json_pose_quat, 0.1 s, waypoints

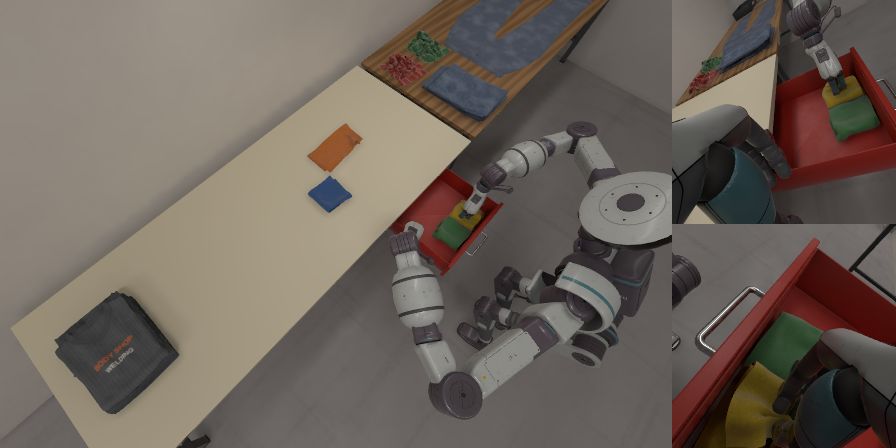R 501 -143 698, 0 -24 -97, 1 97 -24, 5, tips 21 47 151, 30 72 153, 6 74 153. L 601 307 935, -1 0 -100, -30 96 0, 44, tips 21 -26 153, 30 -90 154, 6 -90 154. Base. Camera 498 891 2178, 27 -33 -90, -74 -67 2
{"right": {"position": [0.501, -0.143, 0.698], "rotation": [0.001, -0.005, -0.993, 0.119], "gripper": 0.005, "thumb": [0.021, 0.047, 0.151], "index": [0.030, 0.072, 0.153], "middle": [0.006, 0.074, 0.153]}, "left": {"position": [0.601, 0.307, 0.935], "rotation": [0.003, 0.150, -0.989, -0.002], "gripper": 0.044, "thumb": [0.021, -0.026, 0.153], "index": [0.030, -0.090, 0.154], "middle": [0.006, -0.090, 0.154]}, "base": [0.000, 0.000, 0.000]}

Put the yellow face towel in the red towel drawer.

{"right": {"position": [0.501, -0.164, 0.684], "rotation": [0.000, -0.005, -0.981, 0.192], "gripper": 0.000, "thumb": [0.022, 0.052, 0.149], "index": [0.030, 0.069, 0.152], "middle": [0.006, 0.075, 0.153]}, "left": {"thumb": [0.022, -0.025, 0.153]}}
